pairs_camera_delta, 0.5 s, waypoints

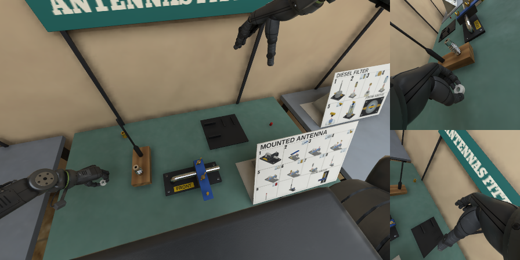R 141 -187 363, -1 58 82, -63 -64 45, 81, tips 13 -10 103, 18 89 104, 3 90 105, -11 90 102, -24 88 86. L -388 216 628, -1 57 82, -77 52 -37, 16, tips 13 -24 105, 20 -54 106, 5 -51 105, -9 -35 47, -18 -35 43. Base. Head -14 55. Camera 709, 0 -57 -82

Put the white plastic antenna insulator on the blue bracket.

R: position x=+1 y=+0 z=+1 rotation rx=+0.0 ry=-0.1 rz=+0.1 thumb thumb_x=+0 thumb_y=+0 thumb_z=+0 | L: position x=+194 y=+13 z=-54 rotation rx=-0.5 ry=+4.4 rz=+5.9 grip=-14 thumb thumb_x=+1 thumb_y=-9 thumb_z=-2 index index_x=-1 index_y=+5 index_z=-1 middle middle_x=+1 middle_y=+4 middle_z=-1 ring ring_x=+0 ring_y=+0 ring_z=+0 little little_x=+0 little_y=+0 little_z=+0 | base forward=+0 left=+0 turn_left=+0.0
